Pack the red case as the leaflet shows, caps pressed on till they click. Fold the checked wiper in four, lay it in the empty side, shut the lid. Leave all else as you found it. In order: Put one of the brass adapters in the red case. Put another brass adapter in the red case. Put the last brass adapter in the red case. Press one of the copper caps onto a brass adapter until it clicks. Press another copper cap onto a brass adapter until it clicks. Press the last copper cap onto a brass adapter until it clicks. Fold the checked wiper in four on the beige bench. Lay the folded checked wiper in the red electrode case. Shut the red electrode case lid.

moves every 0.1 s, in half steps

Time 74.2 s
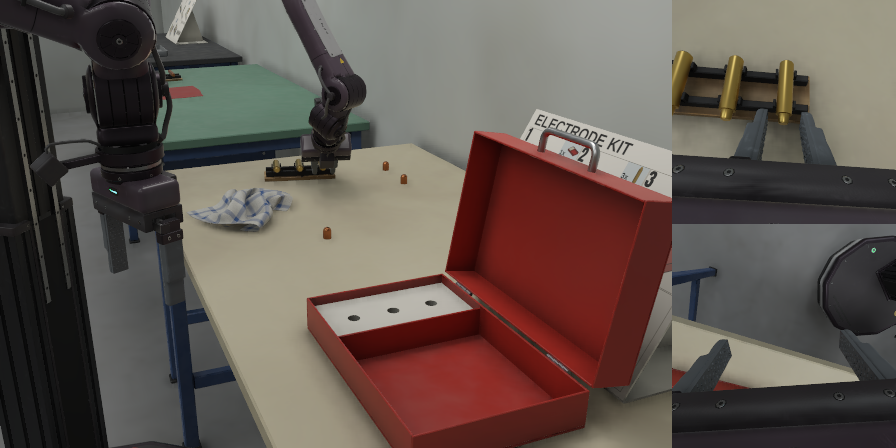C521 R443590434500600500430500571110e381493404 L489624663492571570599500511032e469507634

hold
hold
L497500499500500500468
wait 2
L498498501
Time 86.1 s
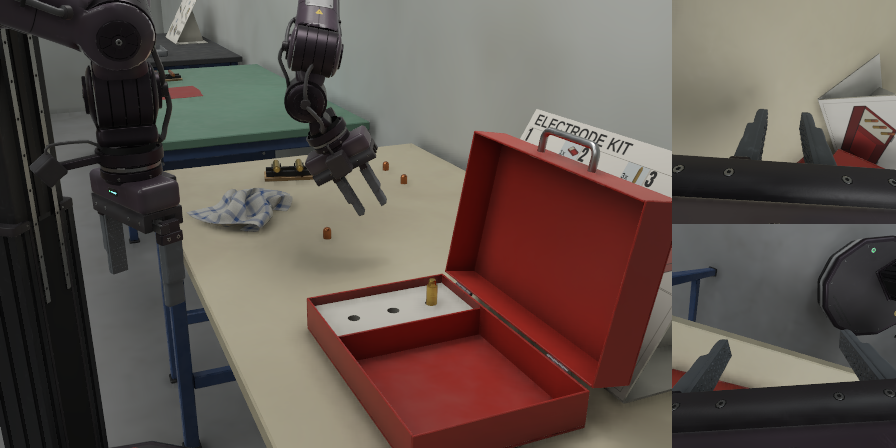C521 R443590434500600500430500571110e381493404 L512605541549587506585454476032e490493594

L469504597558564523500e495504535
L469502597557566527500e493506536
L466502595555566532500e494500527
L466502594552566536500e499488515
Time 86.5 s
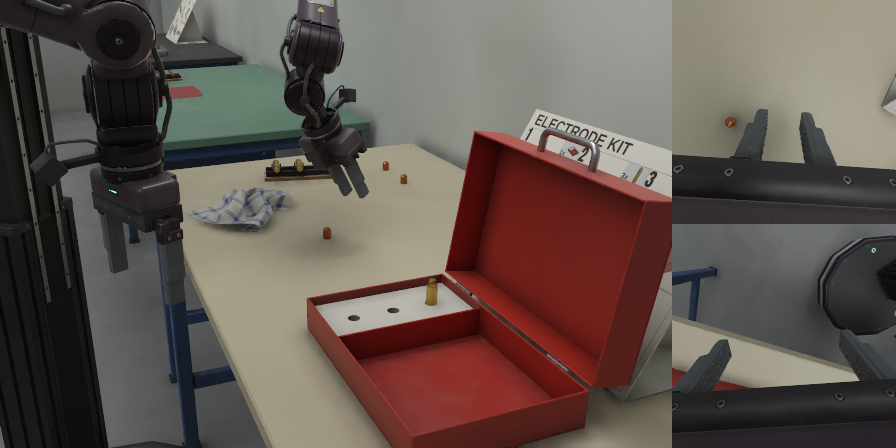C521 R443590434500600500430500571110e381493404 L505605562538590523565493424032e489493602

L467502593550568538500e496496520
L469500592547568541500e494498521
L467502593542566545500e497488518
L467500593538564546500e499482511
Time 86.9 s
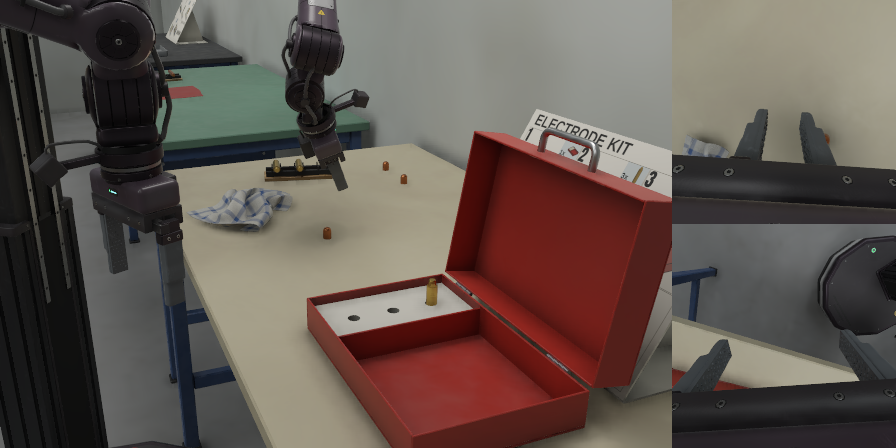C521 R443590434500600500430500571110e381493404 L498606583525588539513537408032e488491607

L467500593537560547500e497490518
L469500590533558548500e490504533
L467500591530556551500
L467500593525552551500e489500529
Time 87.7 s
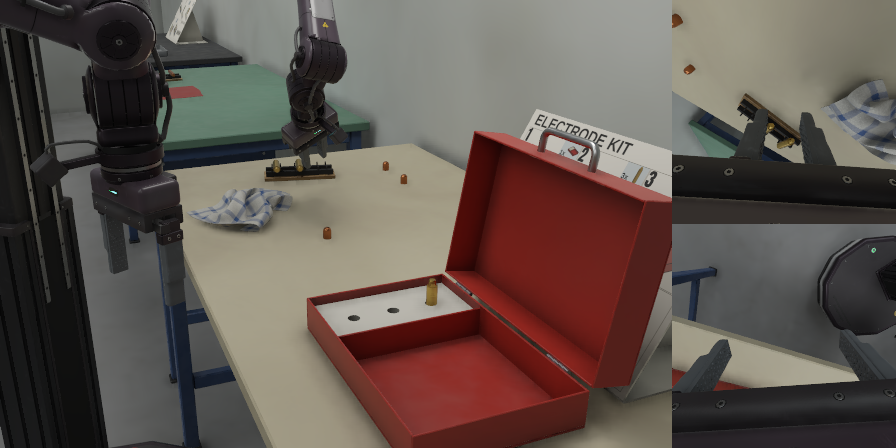C521 R443590434500600500430500571110e381493404 L484606623503578562418537457032e482491623

L469502590513538546500e472512543
L470506588511534545500e470514542
L473512583509530541500e470518537
L478522568506522530500e473522528
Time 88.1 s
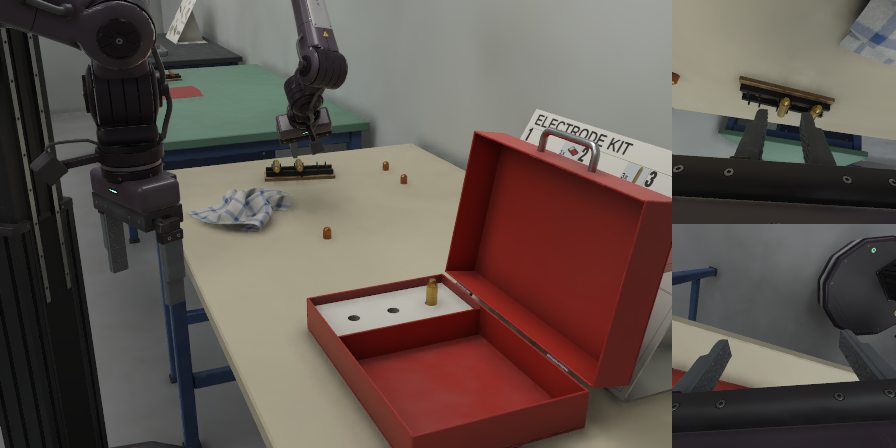C521 R443590434500600500430500571110e381493404 L478608643494572569402509483032e475495632

L485530549502514518500e475528521
L494518525501506508500e486520509
L498504507501502502500
hold
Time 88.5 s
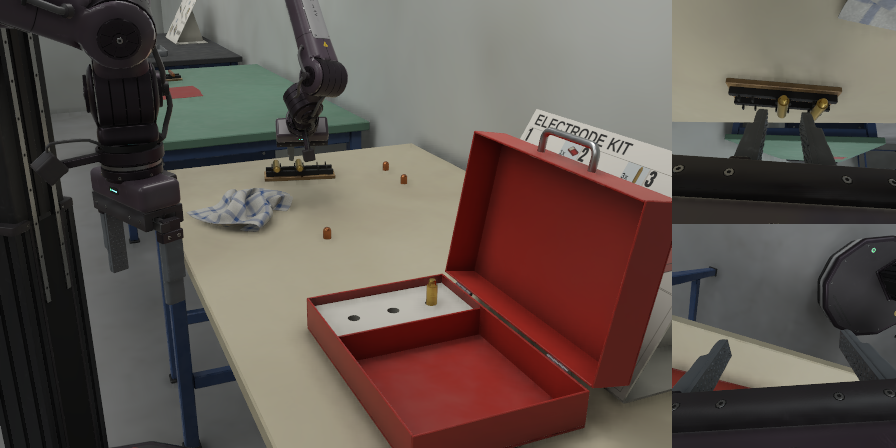C521 R443590434500600500430500571110e381493404 L476612650492571570401500489032e472498635

L497498499
hold
hold
L497500499
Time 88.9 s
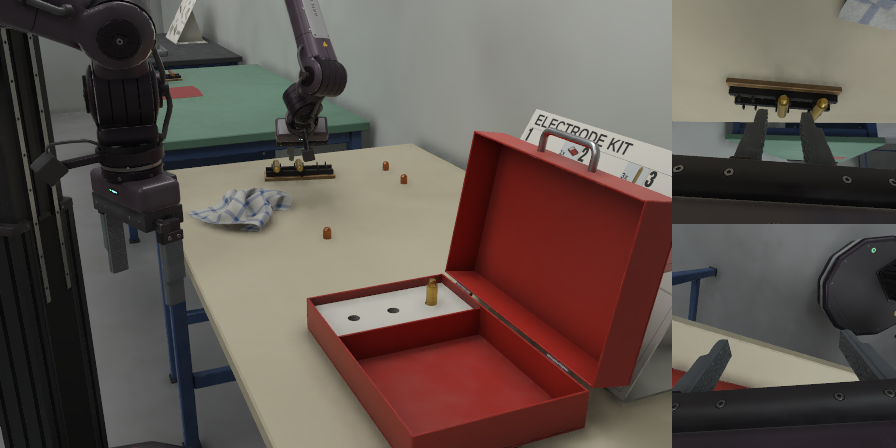C521 R443590434500600500430500571110e381493404 L476612649493571570401500489032e472498635

hold
hold
L497502503
L495520523e488514508
L493538542500498500500e477528514
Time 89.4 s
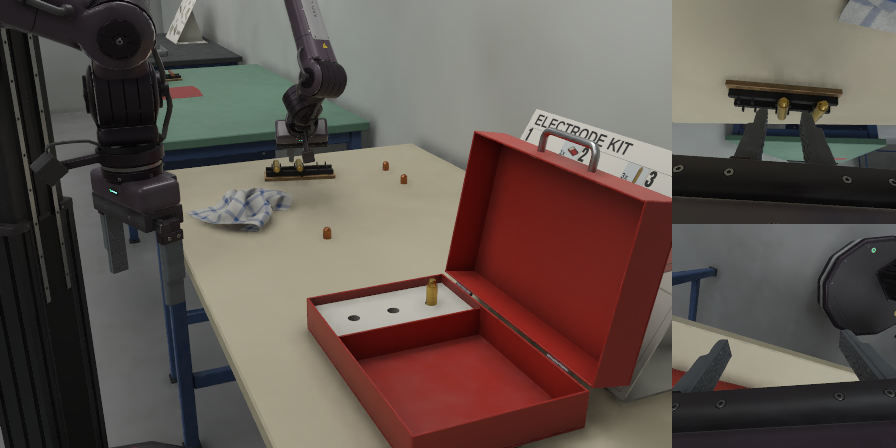C521 R443590434500600500430500571110e381493404 L476614651493571570401500490032e471500636

L490542547e477530512
L493538542e480526509
L494530534e484520508
L497522522e491514503
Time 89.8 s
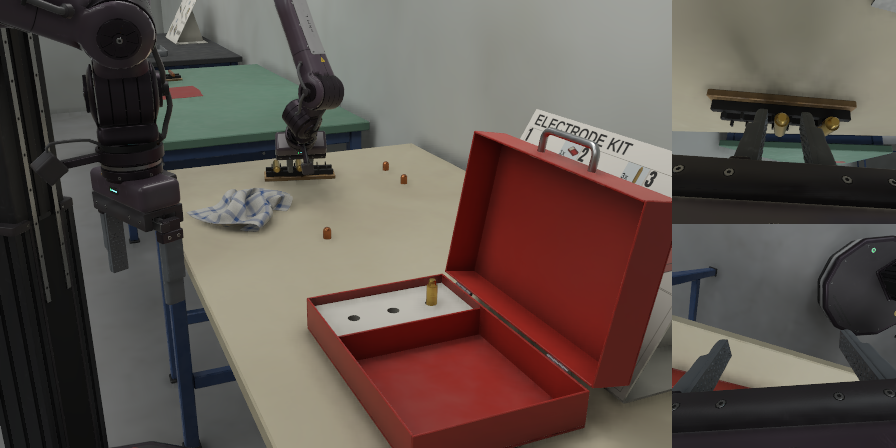C521 R443590434500600500430500571110e381493404 L474623661492570571401500488032e466505638

L499510509
L497502503
hold
hold
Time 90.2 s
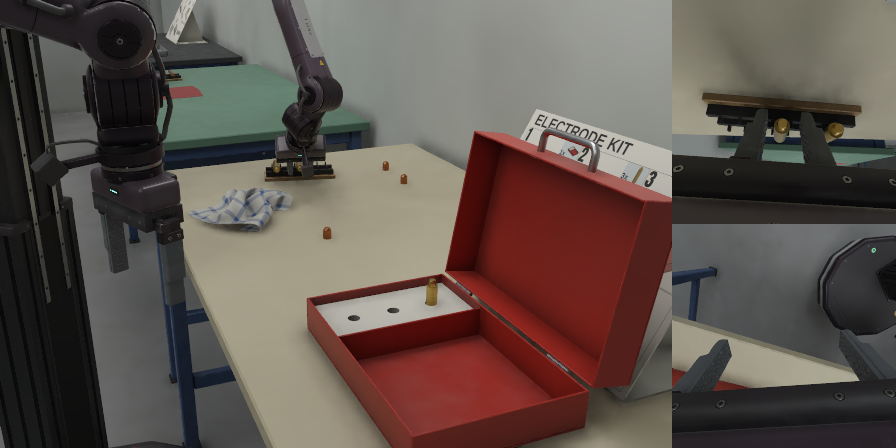C521 R443590434500600500430500571110e381493404 L474624662492571570401500489032e465506639

L497498499500500500468
hold
hold
L500500500
hold
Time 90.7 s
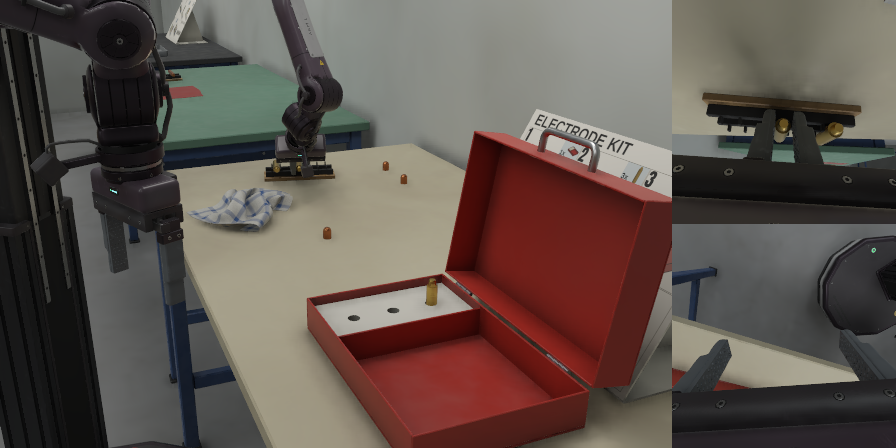C521 R443590434500600500430500571110e381493404 L474624662492571570401500489016e465506638

hold
hold
hold
L497472499
L499446492
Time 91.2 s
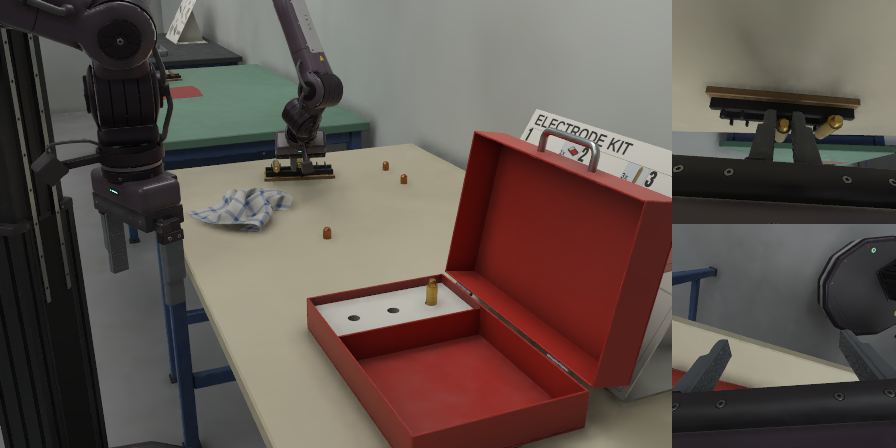C521 R443590434500600500430500571110e381493404 L475620661492571570401500489015e465504640

L506444468495500497500
L512454439490498495500
L519464412485498494500
L525474391481500494500
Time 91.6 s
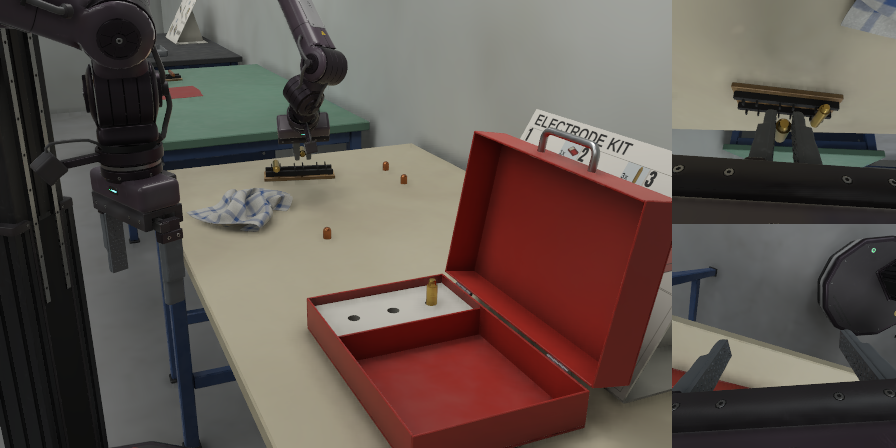C521 R443590434500600500430500571110e381493404 L478611646495578563401503488015e463498643

L528480381479500492500
L526486380476498491500
L526488380473496490500
L526488380473498490500
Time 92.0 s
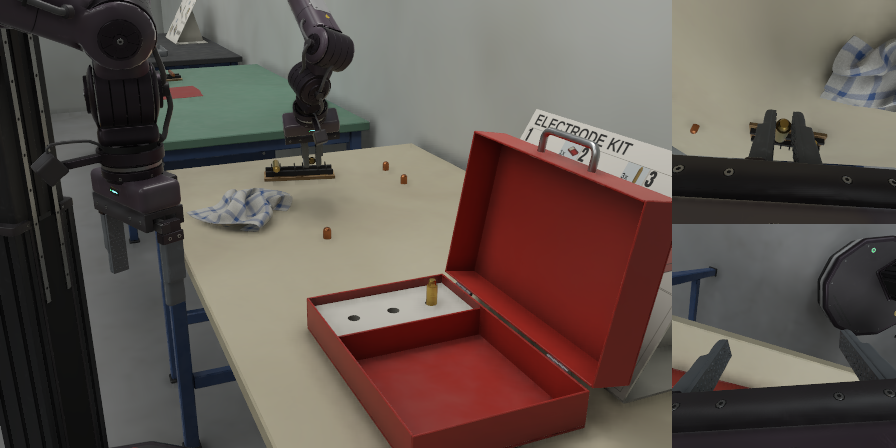C521 R443590434500600500430500571110e381493404 L485608618500588547401507485015e467498640

L527488377472498490500e525498475
L527488377470498491500e523498475
L527488377467496490500e518500479
L527488377465496489500
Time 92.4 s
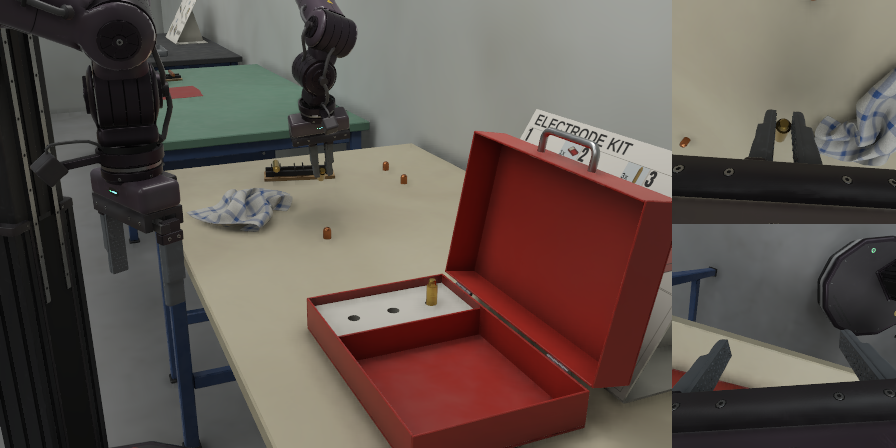C521 R443590434500600500430500571110e381493404 L491606591506597524402511481015e472498635

L527486377465498489500
L527486377465498490500
L527486377463496491500
L527484377461496492500
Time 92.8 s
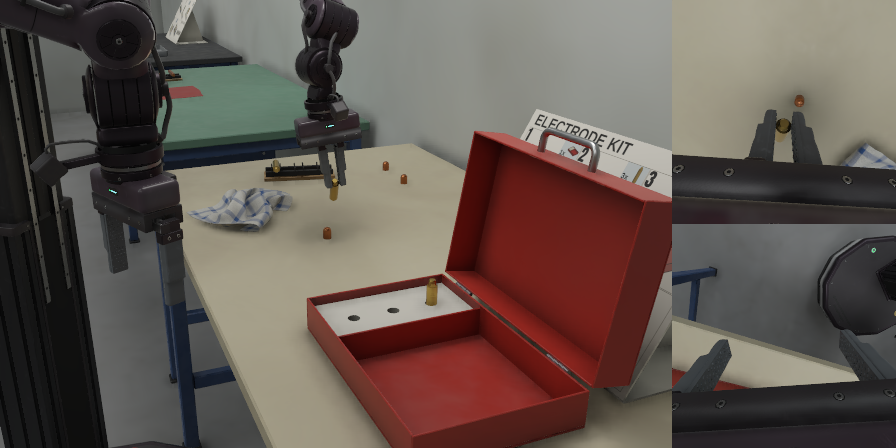C521 R443590434500600500430500571110e381493404 L497603563513599498404512475015e475500631

L526484375461496492500
L529482377463496491500
L528482379466498492500e517516463
L528482379466498494500e520516458
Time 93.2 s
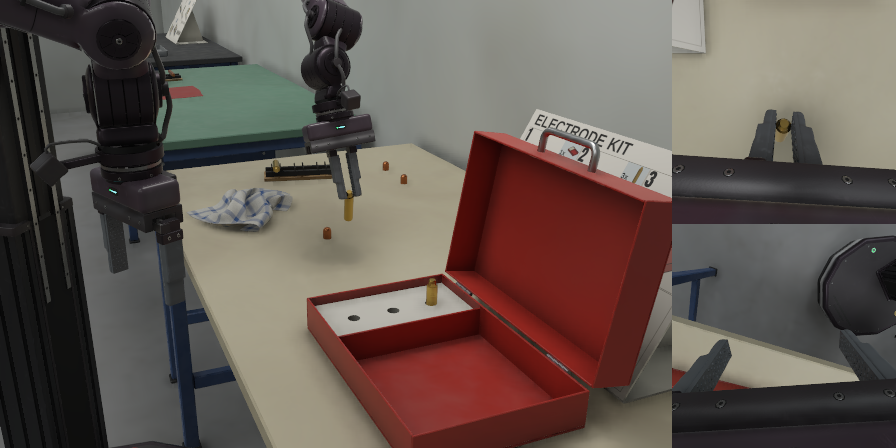C521 R443590434500600500430500571110e381493404 L504599535518594472405509470015e478503624

L527482377466498494500
L528482379468496494500
L526480382471496495500
L526482382472498497500
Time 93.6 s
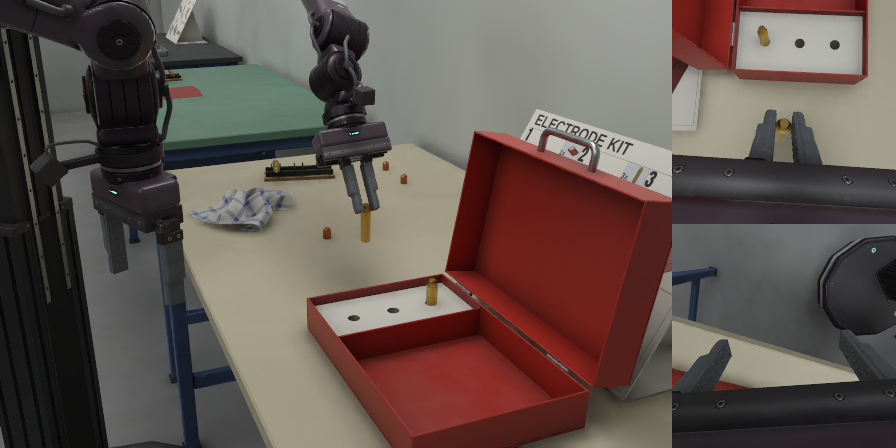C521 R443590434500600500430500571110e381493404 L510595507522584451406505466015e481509613

L528484381473500496500
L525488384475498495500
L524494393478498497500
L520506407480500496500
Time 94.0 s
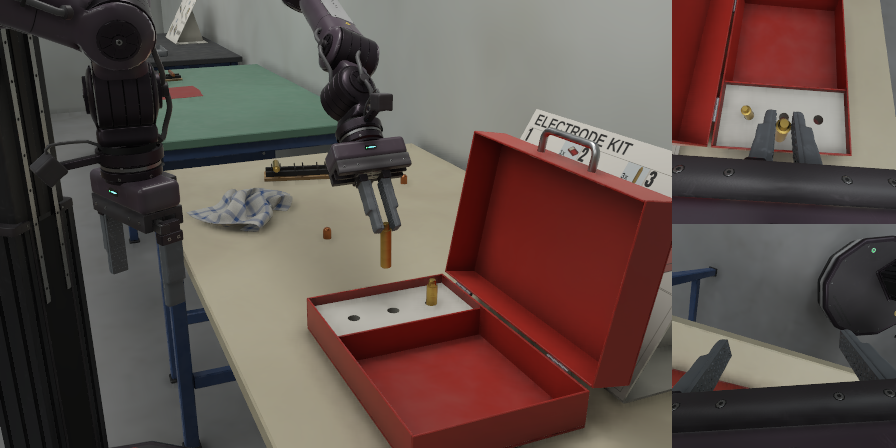C521 R443590434500600500430500571110e381493404 L516593481524574437406501465015e483515597

L514528441487500498500
L506544475
L501532496
L499512504499498498500
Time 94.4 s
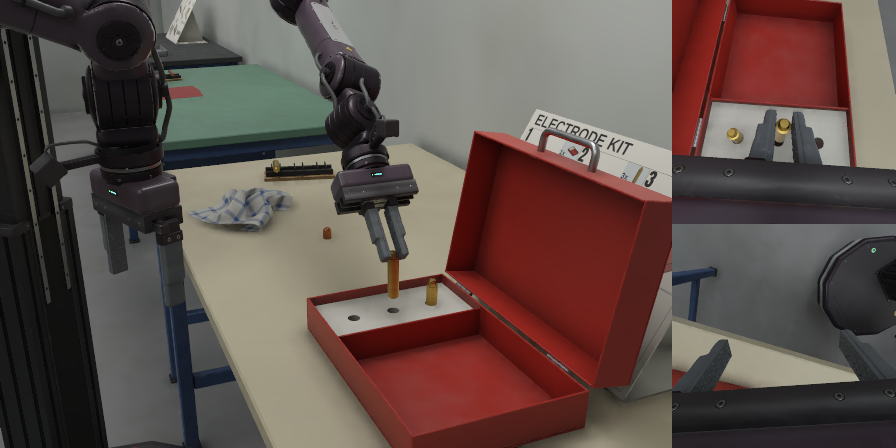C521 R443590434500600500430500571110e381493404 L517600475524571434406500465015e481520588

hold
hold
L499498503
hold
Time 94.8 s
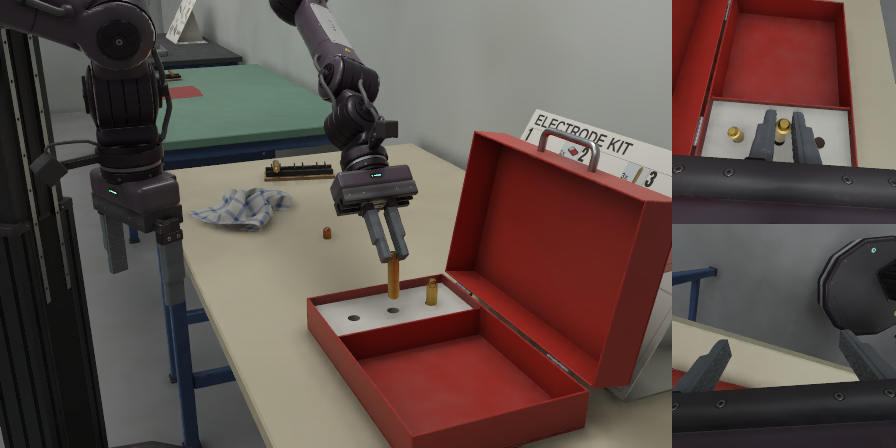C521 R443590434500600500430500571110e381493404 L517601475525571434407500465015e481520588

hold
L499498504
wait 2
L499496503
hold
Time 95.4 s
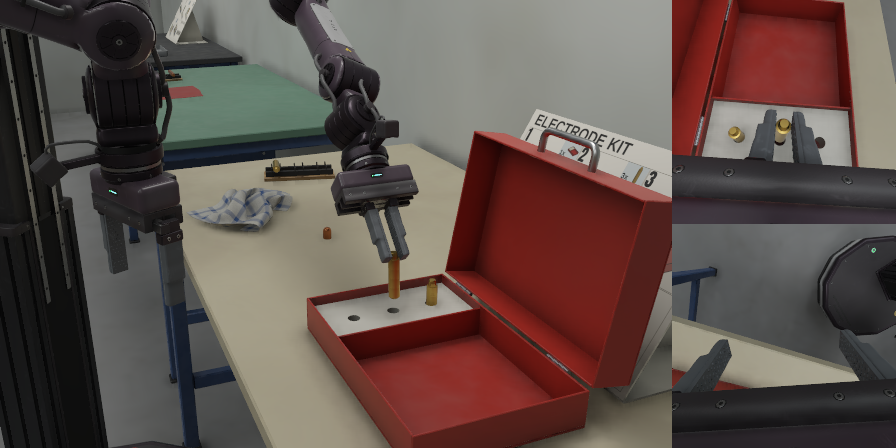C521 R443590434500600500430500571110e381493404 L517600475525571434407500465015e481520588

L499500503
L499506503
L497508503
L495508504497500499500
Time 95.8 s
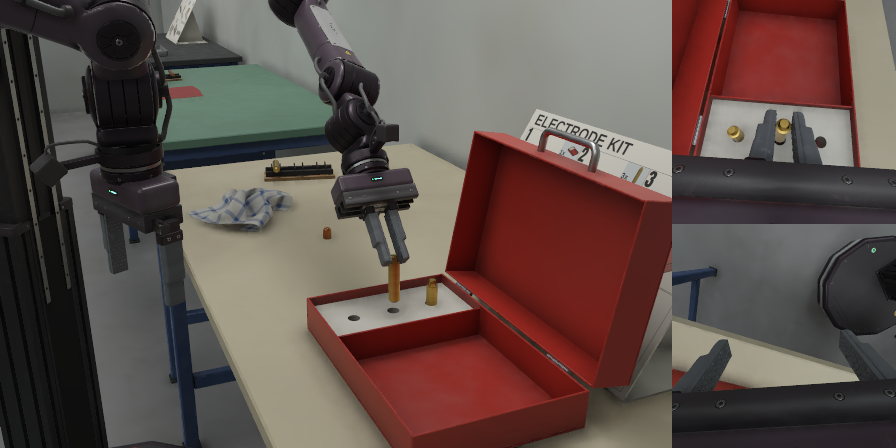C521 R443590434500600500430500571110e381493404 L517602475525571434407500464015e481521588

L497508503
L499508503
L496508501
L497510503
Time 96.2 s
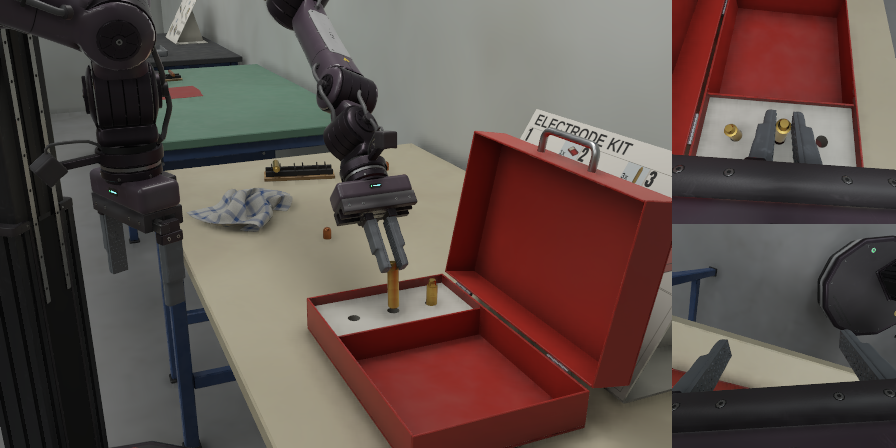C521 R443590434500600500430500571110e381493404 L517604475525570433407500464015e480522587

L497508503
L497508503
L499508503
L499508503
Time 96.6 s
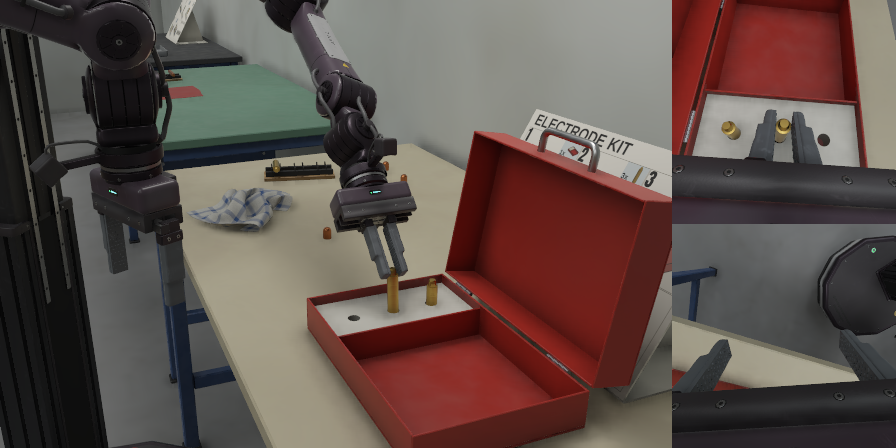C521 R443590434500600500430500571110e381493404 L517607475525570433407500464015e479523586

L499508503
L499508503
L499508503
L499510503
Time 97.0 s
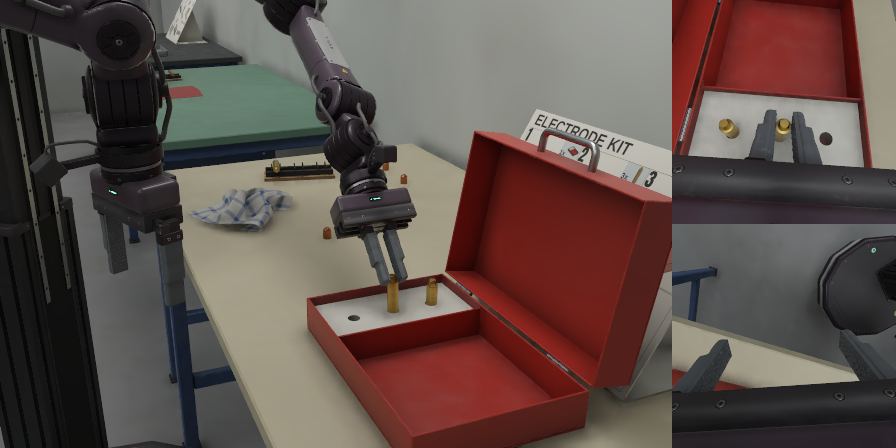C521 R443590434500600500430500571110e381493404 L517609475525570434407500464015e478524585

L499508503
L497508503
L497508503
L499510503
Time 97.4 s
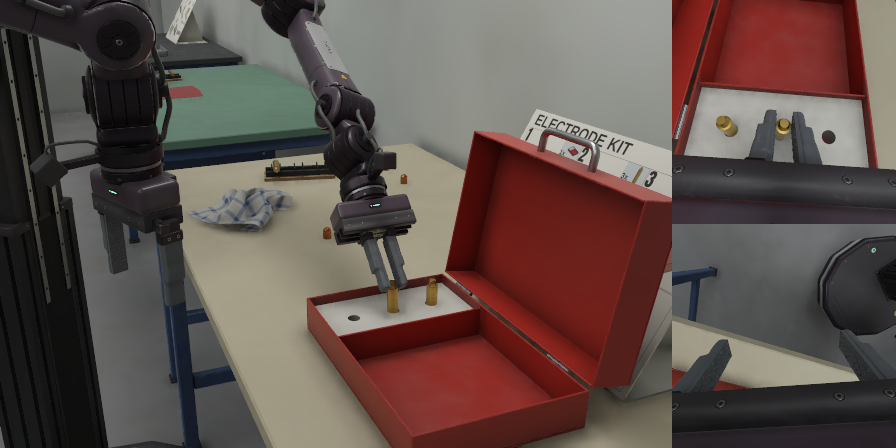C521 R443590434500600500430500571110e381493404 L517612475525570433407500464015e478525584

L498510501
L497508503
L497506503
hold
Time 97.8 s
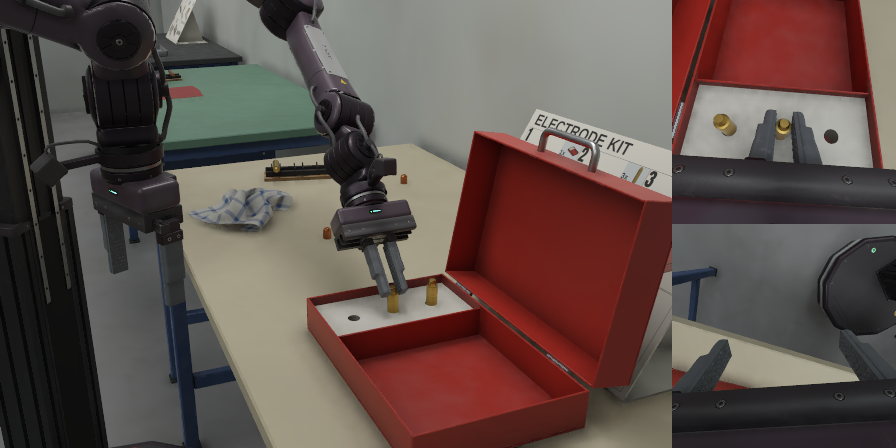C521 R443590434500600500430500571110e381493404 L517614475526570433407500464015e477526583

hold
L497502503500502500517
hold
hold
hold
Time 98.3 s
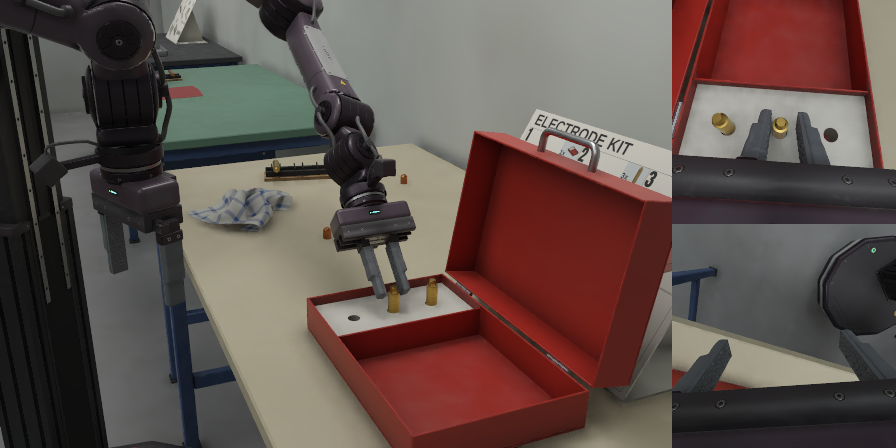C521 R443590434500600500430500571110e381493404 L517614475525570433406500465031e477526583

L499496503
L497474509
L494448519
L486448547504500501500
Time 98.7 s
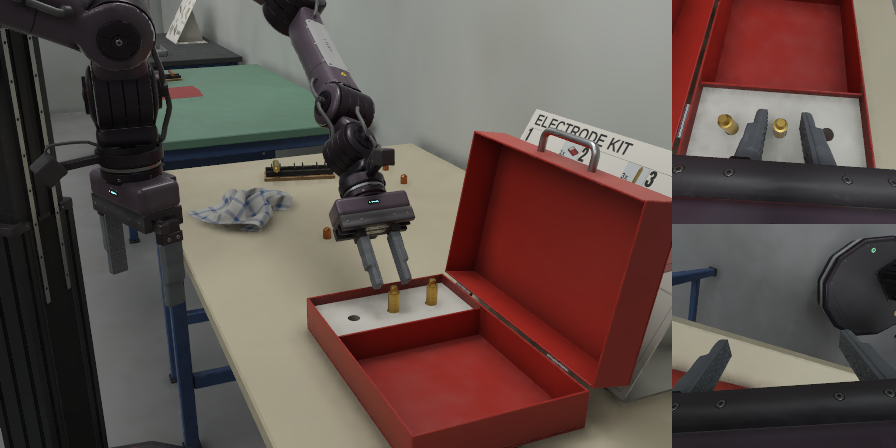C521 R443590434500600500430500571110e381493404 L516609477525570433406501465032e479523588

L474464576513500502500
L469480599521500501500
L463492611524502503500
L462500616527502504500
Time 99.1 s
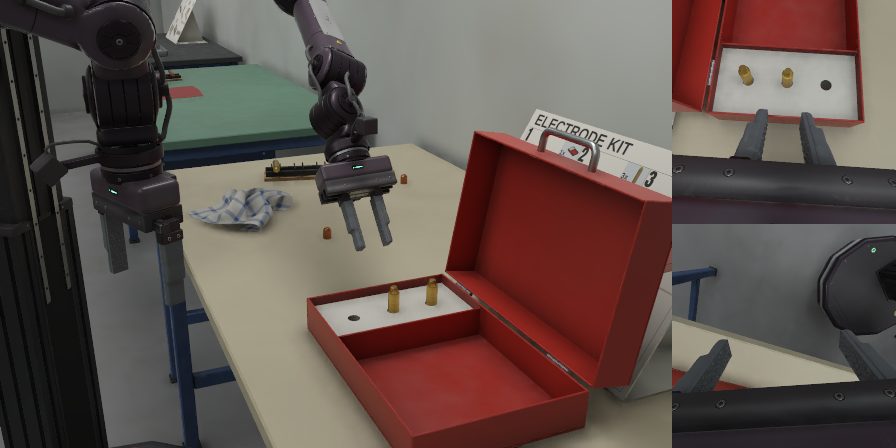C521 R443590434500600500430500571110e381493404 L510603497524579444406504466032e480516605

L461506618529502505500
L461506618531502505500
L462508620531502505500
L462508620534502506500
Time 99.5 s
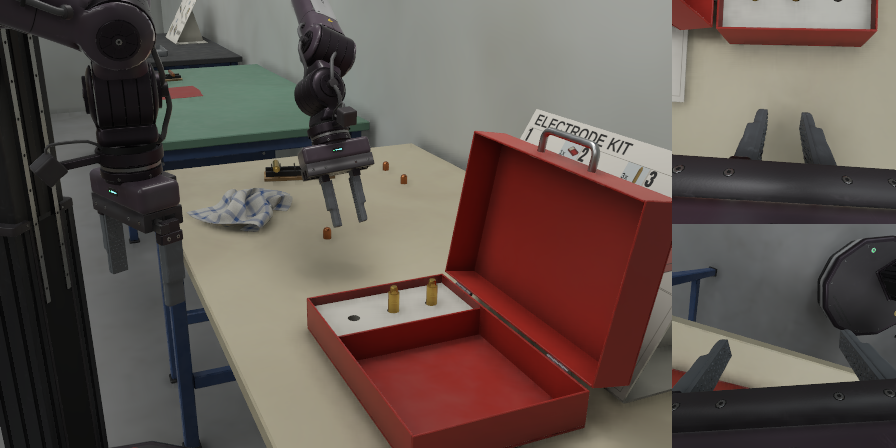C521 R443590434500600500430500571110e381493404 L502605523521590462406509468032e479510618

L460506621536504507500e497470528
L460506623539504508500
L460506623539502508500
L460506623540504508500
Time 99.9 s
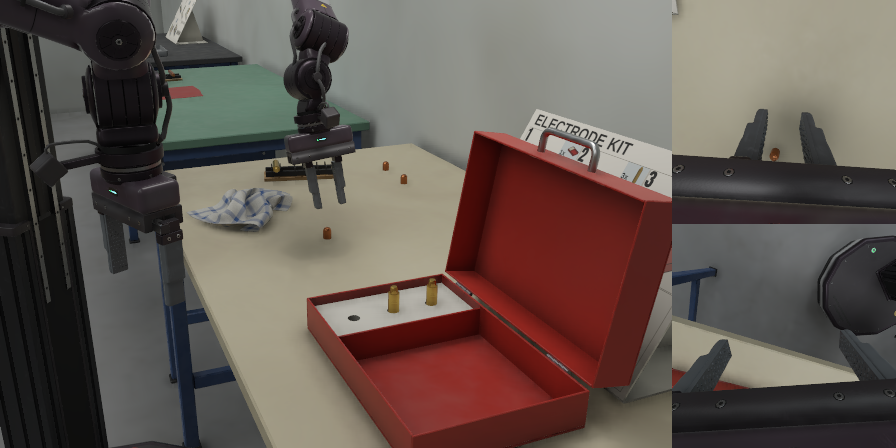C521 R443590434500600500430500571110e381493404 L493606549516598488404512473032e477504625

L461504624541504510500
L461502624540504512500
L460502623540504512500
L459502623539502510500e503490501
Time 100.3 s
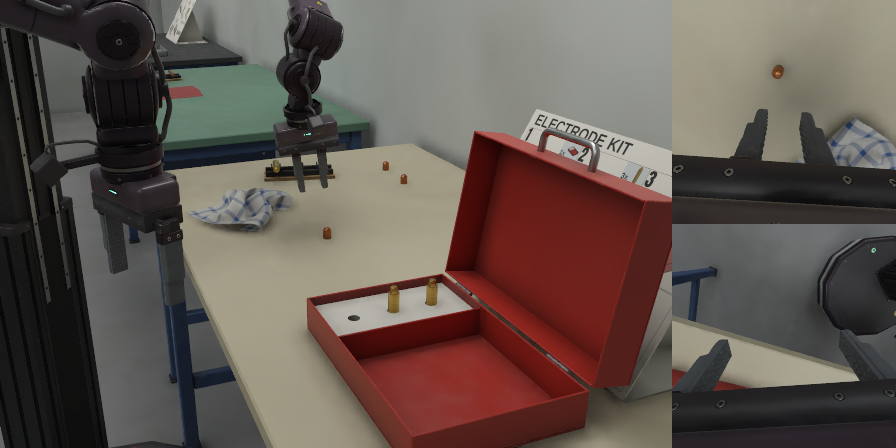C521 R443590434500600500430500571110e381493404 L485606576508598517403511480032e475502629

L459500623539502510500e509480497
L460500621535504511500e511474494
L460500621533504512500e504482501
L462498620533502510500
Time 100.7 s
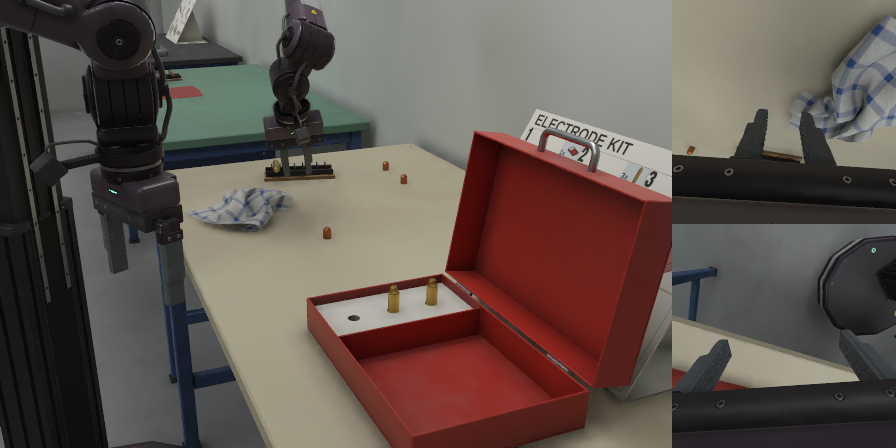C521 R443590434500600500430500571110e381493404 L476607602501591542401508486032e476497630

L462498620531502511500
L459500619528502510500
L461500618527500510500
L464504609522500510500
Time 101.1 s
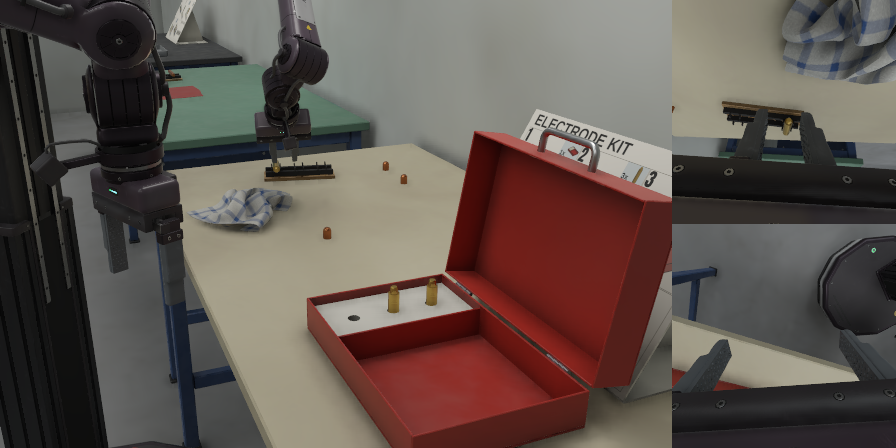C521 R443590434500600500430500571110e381493404 L468606629495579561401503488032e471498636

L467508599520502508500
L474518580515502506500
L483530558509500503500
L492524532
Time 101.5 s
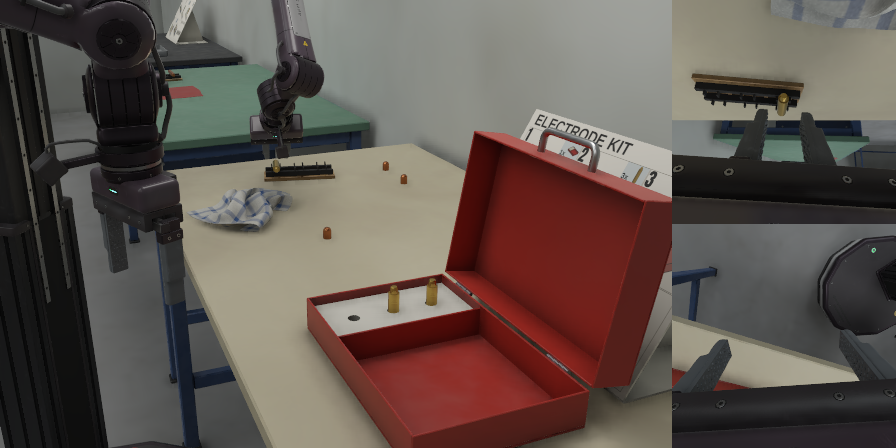C521 R443590434500600500430500571110e381493404 L462611647492571570401500489032e468500639

hold
hold
L497498499
hold
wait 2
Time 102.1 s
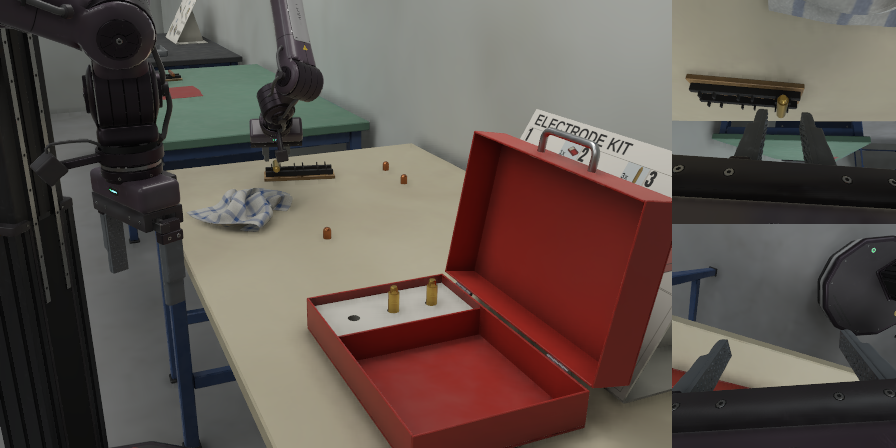C521 R443590434500600500430500571110e381493404 L462612648492571570401500489032e468500639

L497500499
hold
L497500499
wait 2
L495520523
L494542544502500499500e479520513
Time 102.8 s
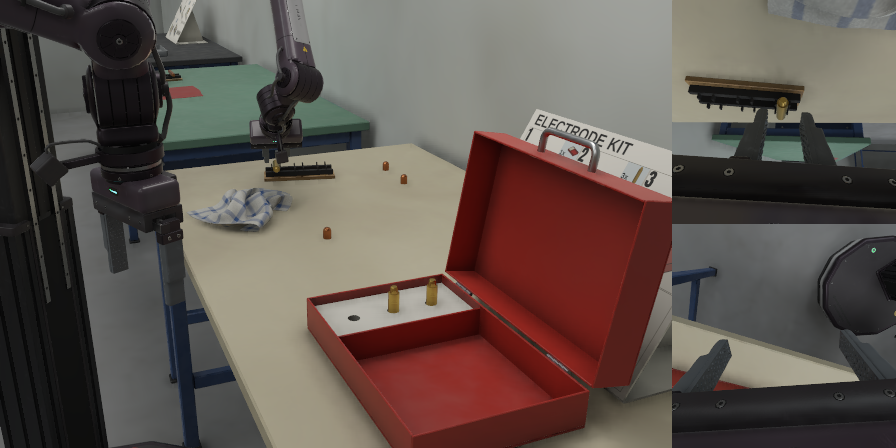C521 R443590434500600500430500571110e381493404 L462614650492571570401500489032e467501639

L493544549e471526516
L493538542499502498500e477518512
L495530531e480512511
L497522522e484512508
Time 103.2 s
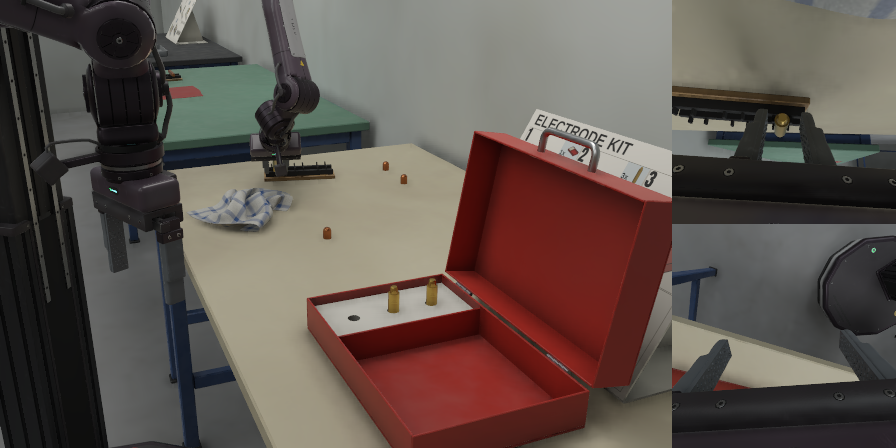C521 R443590434500600500430500571110e381493404 L461623659493570571401500489032e462505642

L497510511e491506505
hold
hold
hold
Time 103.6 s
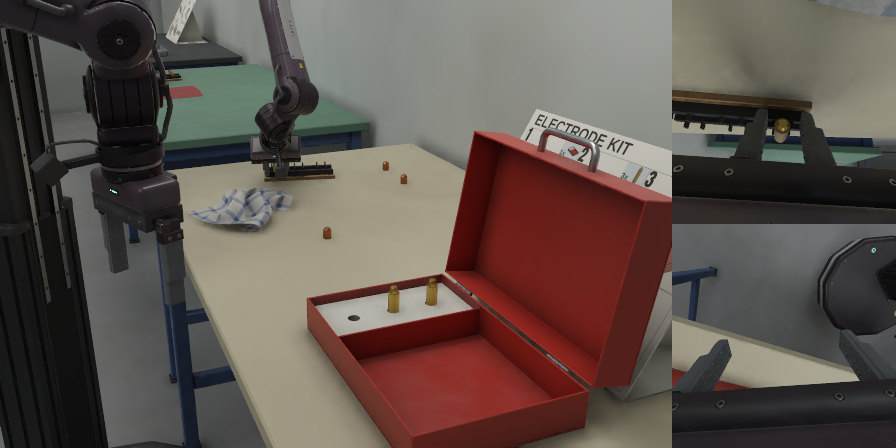C521 R443590434500600500430500571110e381493404 L461624660493571570401500489032e461506642

L498500501500500500468
hold
hold
hold
hold
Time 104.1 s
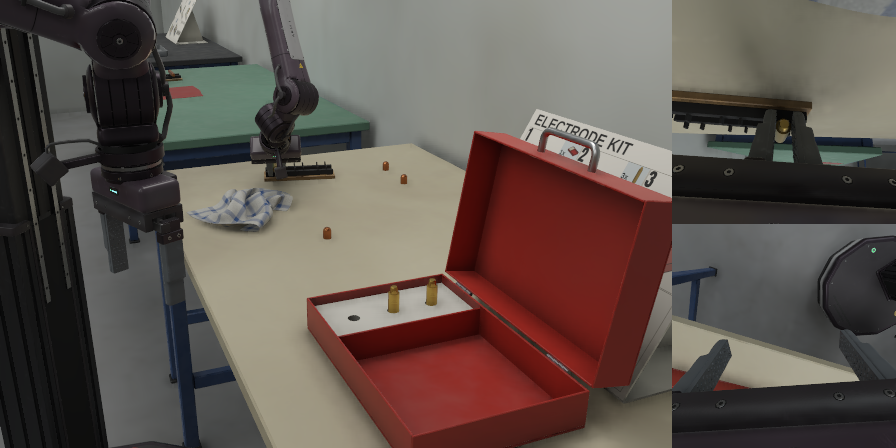C521 R443590434500600500430500571110e381493404 L461624660493571570401500489015e461506642

hold
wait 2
L497474499
L500448494
L505446471497498497500
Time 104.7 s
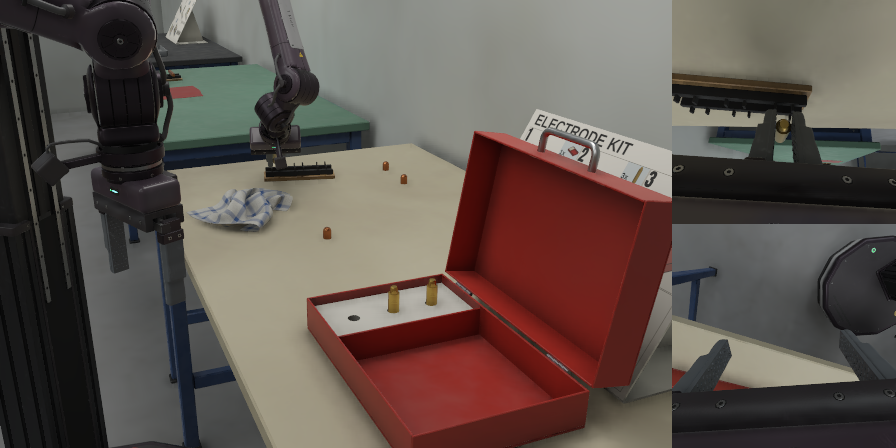C521 R443590434500600500430500571110e381493404 L461617659493571570401501489015e459502645

L511454444492498496500
L517464417486500496500
L523474398483500493500
L524482389480498492500
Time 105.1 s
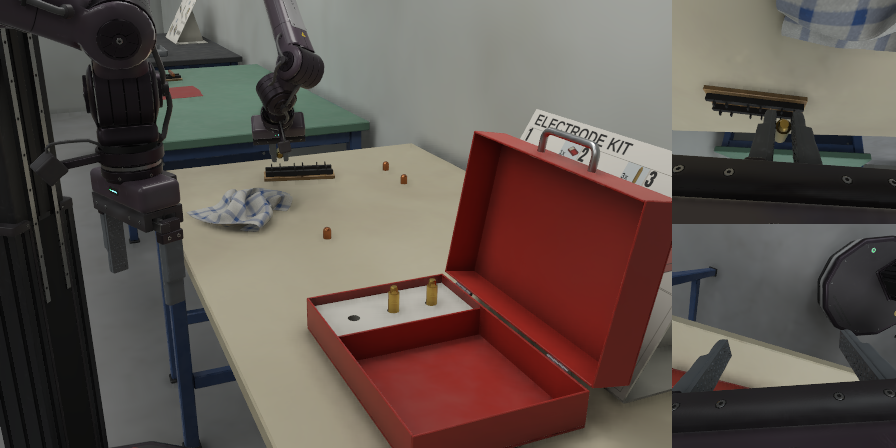C521 R443590434500600500430500571110e381493404 L466610639496579561401504488015e460499646

L523486385479498492500
L523488385476498491500
L525490384476498491500e533502472
L524490382474498492500e539496466
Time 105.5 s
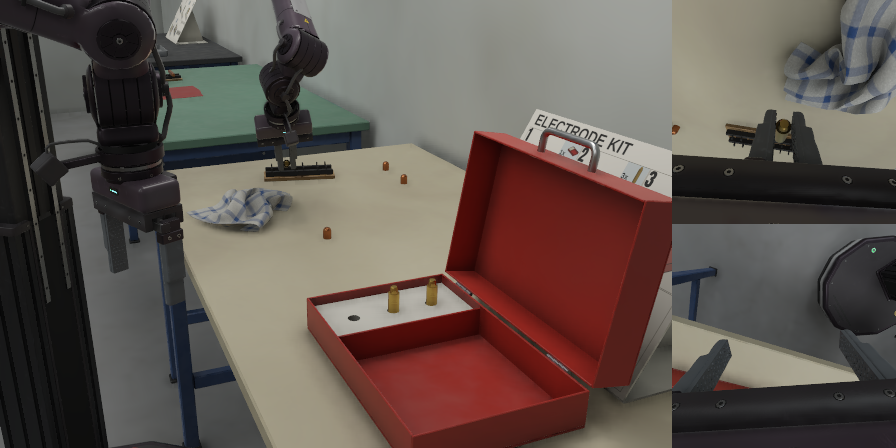C521 R443590434500600500430500571110e381493404 L472608613501589545401508486015e466501640

L524490382472498490500e534492470
L525490384472498490500
L525488384469498489500
L524486382467498490500
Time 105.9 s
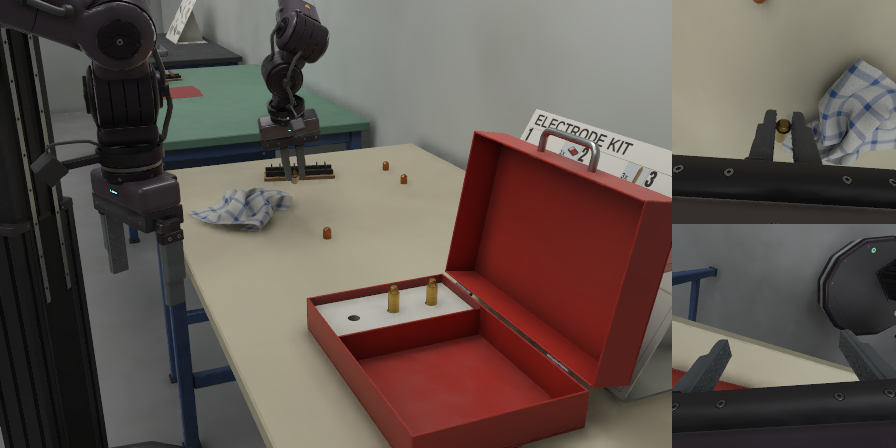C521 R443590434500600500430500571110e381493404 L477606586507597524402512481015e472500634

L524488382465496490500
L524488382465496490500
L526486382466498492500
L526486382466498492500
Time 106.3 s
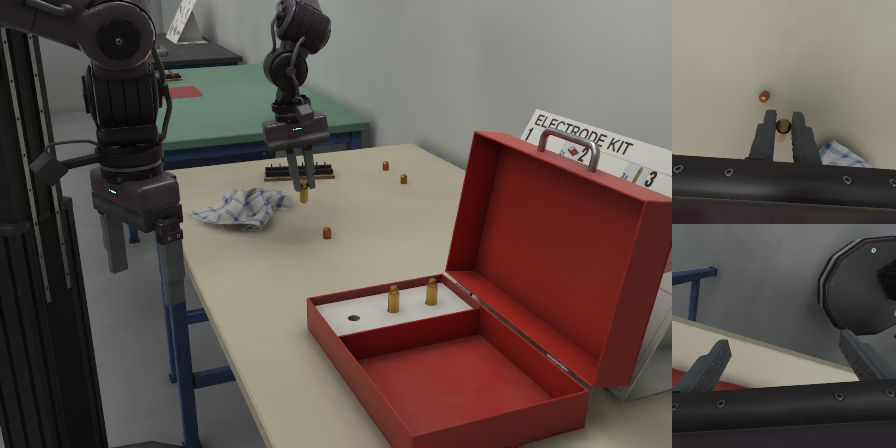C521 R443590434500600500430500571110e381493404 L484603559513599498404512476015e475502630

L524484382466496492500
L524484382466496492500
L524484382466496492500
L525484384466498494500
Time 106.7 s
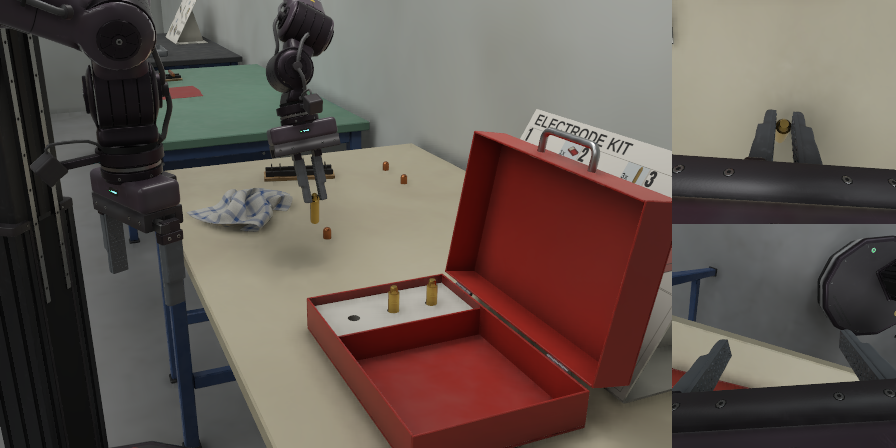C521 R443590434500600500430500571110e381493404 L489600532519595474405510470015e477506623

L525484384466498494500
L526484386469498495500
L526482386472498497500
L524482387473498496500
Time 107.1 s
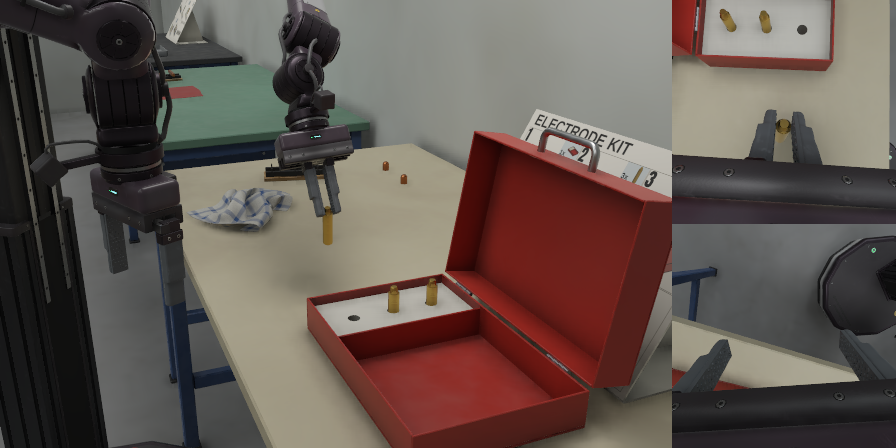C521 R443590434500600500430500571110e381493404 L495596506522586453406506467015e480512613

L524484387475498495500
L524486387475498495500
L524490389476498497500
L522498400479498499500
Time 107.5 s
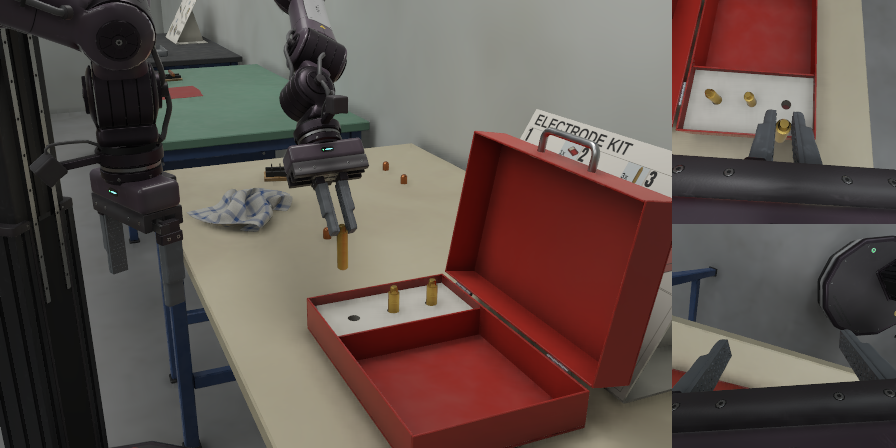C521 R443590434500600500430500571110e381493404 L501594480524576439406501465015e481517599

L520508413482498497500
L512528446489500497500
L505542477
L501532497
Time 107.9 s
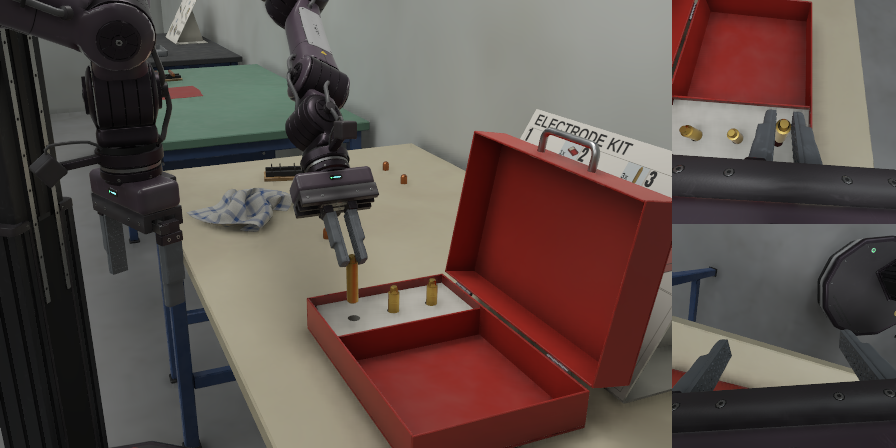C521 R443590434500600500430500571110e381493404 L503600469524571434406499465015e479522587

hold
hold
hold
hold
hold
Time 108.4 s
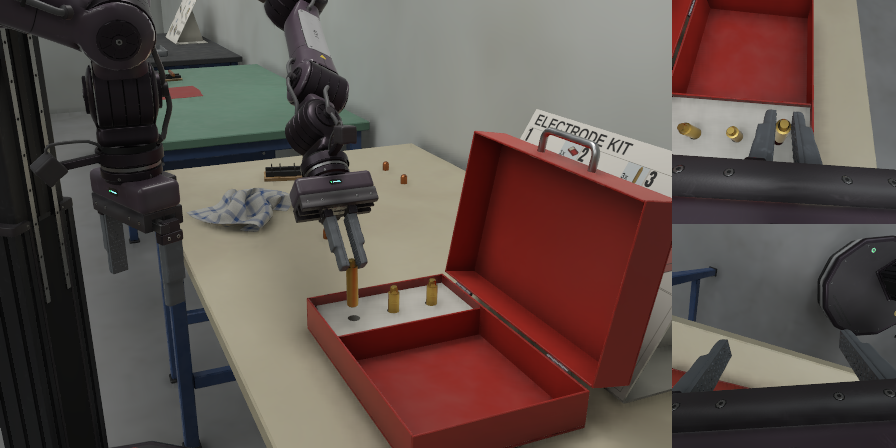C521 R443590434500600500430500571110e381493404 L503601469525571434406500465015e479523587

hold
L499498504
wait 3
L499500503
L499504503
